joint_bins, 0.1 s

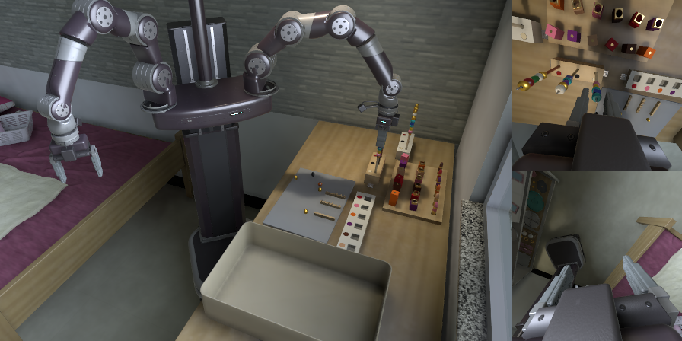R joints 46 5 46 90 0 39 -46, 309 -445 301, 0 0 -100, 0 -100 0, 94. L joints 61 44 26 75 0 35 -11, 279 589 193, 0 0 -100, 77 -64 0, 30. Torso joints 818. Base. Camera 1321 -139 951, -79 18 -59, 26 97 -4

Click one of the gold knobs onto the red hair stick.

128 128 128 128 128 128 128 255 128 127 129 130 128 127 128 81 128 128 128 128
